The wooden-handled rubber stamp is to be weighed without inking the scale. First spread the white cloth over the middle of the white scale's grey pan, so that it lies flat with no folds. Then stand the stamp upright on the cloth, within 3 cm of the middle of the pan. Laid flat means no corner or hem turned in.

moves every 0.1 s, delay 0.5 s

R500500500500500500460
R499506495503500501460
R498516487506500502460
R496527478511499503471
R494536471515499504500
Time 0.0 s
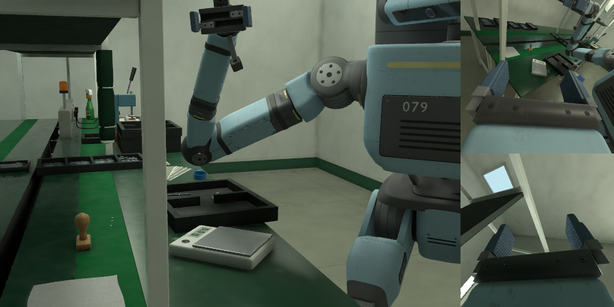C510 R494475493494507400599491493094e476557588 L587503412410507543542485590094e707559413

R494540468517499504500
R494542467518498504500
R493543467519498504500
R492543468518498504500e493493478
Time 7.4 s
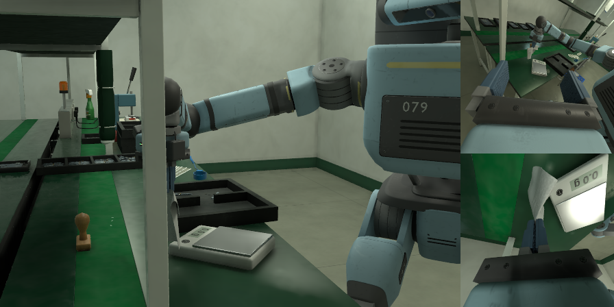C510 R469559477499600500564501577002e466536574 L587503412410507543542485590094e707559413

R511507497
hold
hold
R499500500500499500500
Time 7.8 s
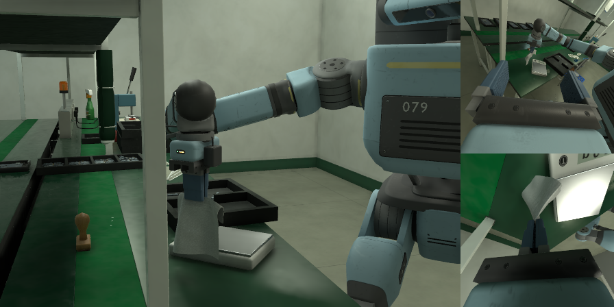C510 R486560465500600500544500590002e467537562 L587503412410507543542485590094e707559413

hold
R500500500
hold
hold
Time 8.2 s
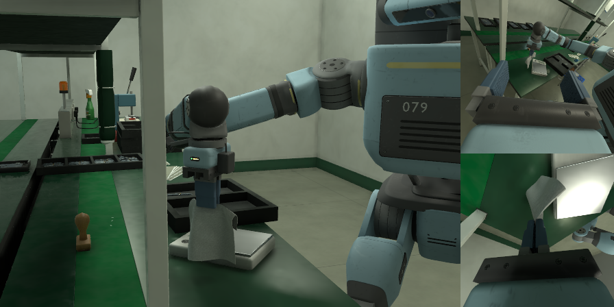C510 R490563463500600500540500591002e468539558 L587503412410507543542485590094e707559413

hold
R502501504
R504502510
R507504517
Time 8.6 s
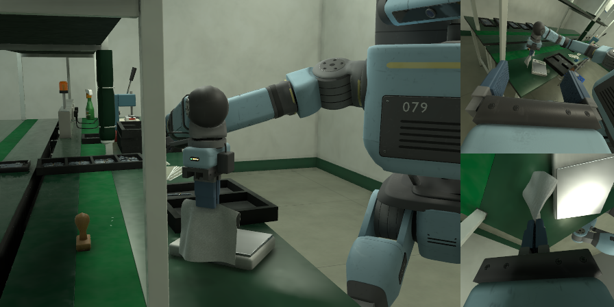C510 R490563463500600500540500592002e468539558 L587503412410507543542485590094e707559413

R510508522
R512513526
R514518529
R514521530
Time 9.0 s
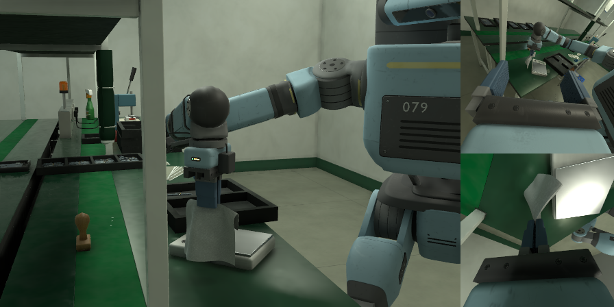C510 R490563465500600500540500592002e468539559 L587504412410507543542485590094e707559413

R513523530
R513523529
R512521528
R511517525
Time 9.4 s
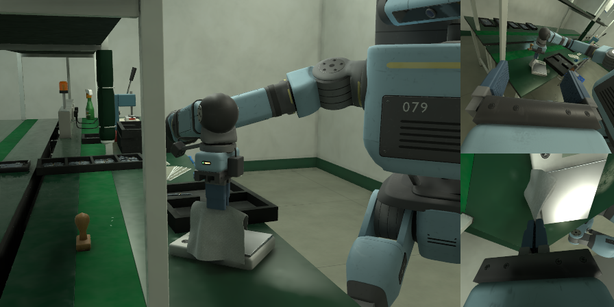C510 R495567475499600500540500592002e467539568 L587503412410507543542485590094e707559413

R510514521
R507511514
R503508508
R500507501
